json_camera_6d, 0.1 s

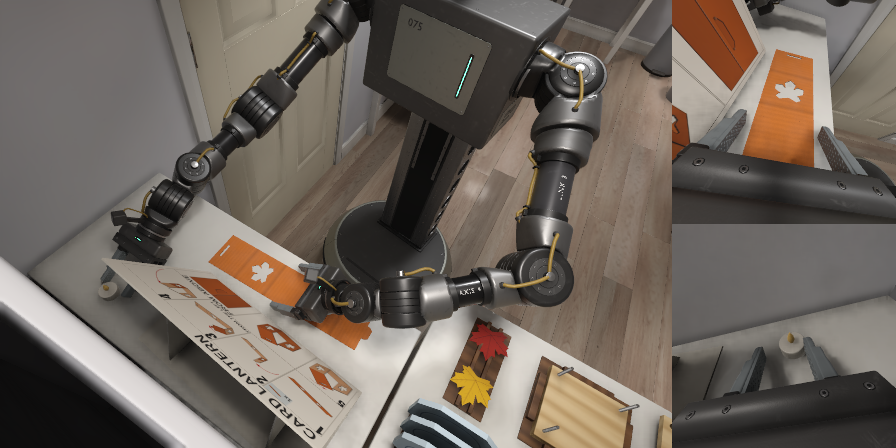R -463 127 812, -52 85 -8, -83 -48 27, 53. L -100 138 845, -75 -3 66, 50 -68 54, 100. Base. Camera 1592, 7 -58 -81
{"right": {"position": [-0.463, 0.127, 0.812], "rotation": [-0.192, -0.209, -0.959, -0.835, -0.479, 0.272], "gripper": 0.053}, "left": {"position": [-0.100, 0.138, 0.845], "rotation": [-0.434, -0.732, -0.525, 0.501, -0.680, 0.535], "gripper": 0.100}, "base": [0.000, 0.000, 0.000]}

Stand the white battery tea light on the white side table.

{"right": {"position": [-0.471, 0.141, 0.811], "rotation": [-0.193, -0.208, -0.959, -0.833, -0.481, 0.272], "gripper": 0.053}, "left": {"position": [-0.100, 0.143, 0.850], "rotation": [-0.434, -0.733, -0.524, 0.500, -0.680, 0.536], "gripper": 0.100}, "base": [0.000, 0.000, 0.000]}
